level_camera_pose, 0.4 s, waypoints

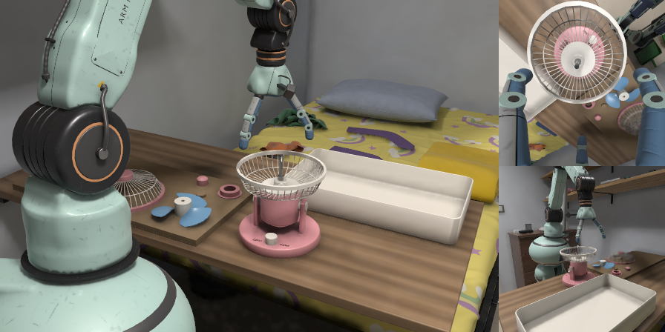R 44 393 1057, 0 100 0, -99 0 13, 142, tips 0 -85 145, 76 44 144, -76 44 143. Base. Camera 628, 0 41 91, 100 0 0
R511598514500600500401500513142t500500500i500500500m500500500 B500500500

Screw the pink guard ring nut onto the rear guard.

R502602528500600501400500498127t500509502i482490503m517489504
